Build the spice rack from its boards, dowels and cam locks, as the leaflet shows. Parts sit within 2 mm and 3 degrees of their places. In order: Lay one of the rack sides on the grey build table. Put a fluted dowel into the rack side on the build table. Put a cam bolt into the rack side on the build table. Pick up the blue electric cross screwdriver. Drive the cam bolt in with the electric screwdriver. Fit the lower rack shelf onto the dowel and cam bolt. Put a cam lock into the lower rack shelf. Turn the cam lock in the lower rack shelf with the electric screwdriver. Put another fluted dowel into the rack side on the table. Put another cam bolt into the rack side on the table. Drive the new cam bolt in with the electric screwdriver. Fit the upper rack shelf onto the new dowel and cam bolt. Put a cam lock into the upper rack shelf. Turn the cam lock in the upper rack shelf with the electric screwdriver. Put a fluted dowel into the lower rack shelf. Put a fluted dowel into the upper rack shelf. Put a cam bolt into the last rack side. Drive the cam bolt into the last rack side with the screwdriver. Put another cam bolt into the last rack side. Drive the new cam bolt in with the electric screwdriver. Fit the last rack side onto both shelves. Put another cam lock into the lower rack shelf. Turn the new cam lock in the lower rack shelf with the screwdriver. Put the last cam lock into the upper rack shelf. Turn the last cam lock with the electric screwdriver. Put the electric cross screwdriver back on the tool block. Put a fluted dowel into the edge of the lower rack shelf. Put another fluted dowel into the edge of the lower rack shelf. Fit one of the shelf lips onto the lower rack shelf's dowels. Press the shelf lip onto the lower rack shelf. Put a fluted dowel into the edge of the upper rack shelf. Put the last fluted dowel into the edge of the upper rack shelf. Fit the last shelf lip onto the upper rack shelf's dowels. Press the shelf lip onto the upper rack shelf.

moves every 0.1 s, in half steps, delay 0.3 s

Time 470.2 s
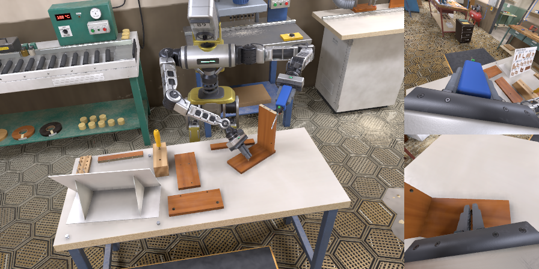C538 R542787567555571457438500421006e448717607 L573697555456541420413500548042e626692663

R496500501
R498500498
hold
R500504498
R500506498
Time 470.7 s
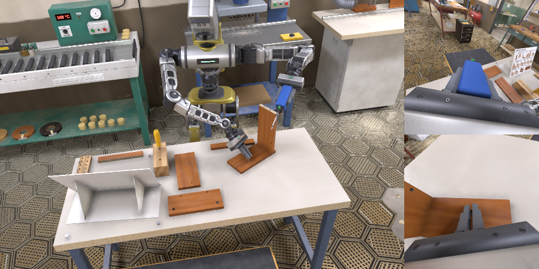C538 R542787567555571456438500421006e447717607 L573697555456541420413500548042e626692663

hold
hold
hold
R500508500
R500516500
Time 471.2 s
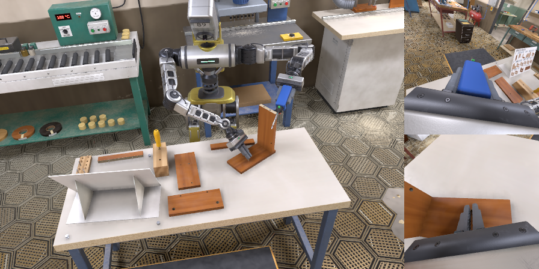C538 R542787567556571457438500421006e448718607 L573697555456541420413500548042e626692663

R500522500
R500524500
R500524500
R500524498
hold
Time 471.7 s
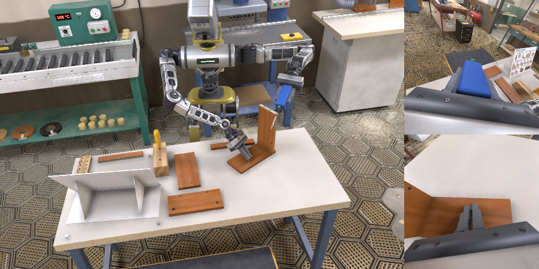C538 R542788567556570456438500421006e448719607 L573696555456541420413500548042e626691663

hold
R500512500
R500502500
R500500500
hold
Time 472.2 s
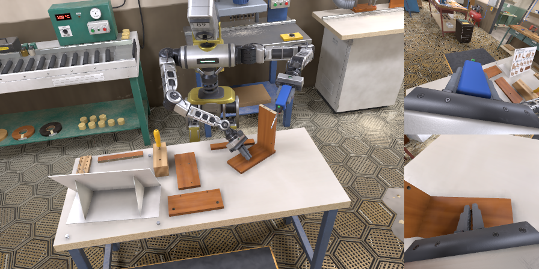C538 R542789567556570456439500421006e448719608 L573696555456541420413500548042e626692663

hold
hold
hold
R500500500500500500514
hold
hold
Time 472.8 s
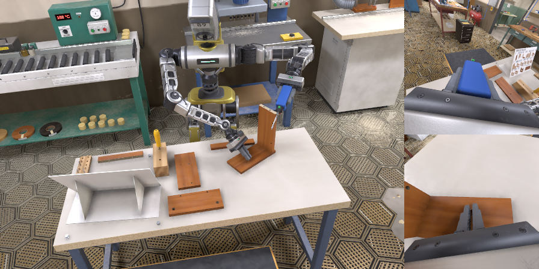C538 R542789567555571456438500421006e448719607 L573697555456541420413500548042e626692663

hold
R498496502
R487482510
R470466517
R445456510502506502500
R420456494505516503500
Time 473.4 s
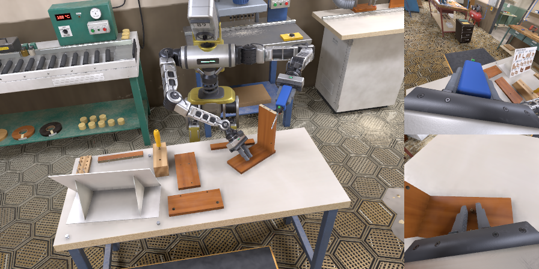C538 R541789567555571456438500421020e448719607 L573697555456541420413500548042e626692663

R404470466505526505500e429476499
R394488443507532505500
R387496436509536505500
R385496436509536505500
R384498443509536505500
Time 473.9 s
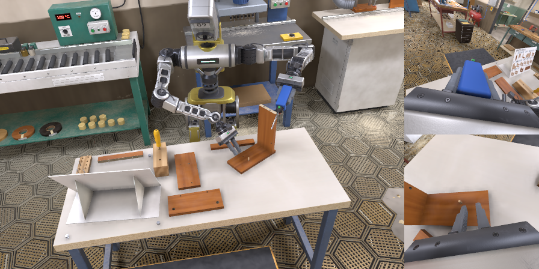C538 R527779568550573453432500427020e431712605 L573697555456541420413500549042e626692663

R383498447509536503500
R379498451509534503500
R378498456509534503500
R377498462506536501500
R376498466506536501500
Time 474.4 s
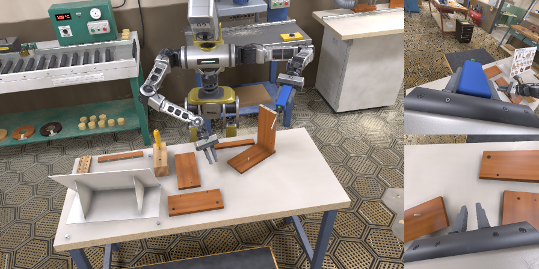C538 R492778550528579445410502457020e416707608 L573697555456541420413500548042e626692663

R374498472506534501500
R375498478506534501500
R374498483506536501500
R373498487504536501500
R372498493502534502500
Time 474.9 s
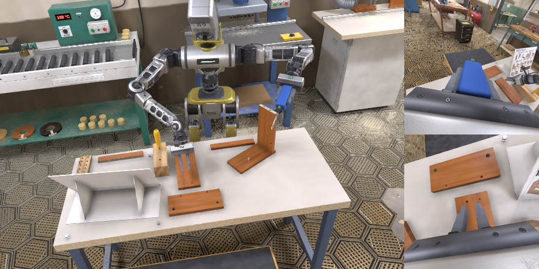C538 R457777540508583445401503489020e402704614 L573697555456541420413500548042e626692663

R370500499502534500500e464488528
R372500507502534500500
R372498511502534502500
R373500517502536502500
R374502523500536502500
